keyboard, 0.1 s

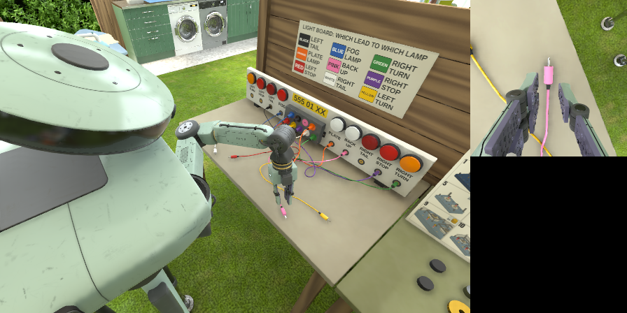R 166 666 494, 12 98 -17, -97 9 -21, 24. Base. Camera 1559, -1 68 73, 100 1 0

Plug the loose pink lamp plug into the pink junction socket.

> f10 w1 e1
